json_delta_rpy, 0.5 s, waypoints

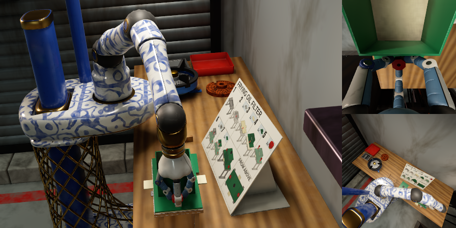R 253 -548 161, 1 0 -100, 87 -49 1, 25, tips 0 -21 146, 19 10 146, -17 10 146. Base. Camera 222 -1475 939, 3 87 -49, 100 -7 -6

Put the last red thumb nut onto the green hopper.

{"arm": {"position": {"x": -0.5, "y": -0.8, "z": -4.5}, "rotation": {"roll": 0.5, "pitch": 0.2, "yaw": -0.5}, "grip": 0.07, "thumb": {"thumb_x": 0.0, "thumb_y": 8.9, "thumb_z": -4.0}, "index": {"index_x": -12.1, "index_y": -4.9, "index_z": -5.0}, "middle": {"middle_x": 10.8, "middle_y": -8.1, "middle_z": -6.0}}, "base": {"forward": 0.3, "left": -0.1, "turn_left": 0.0}}
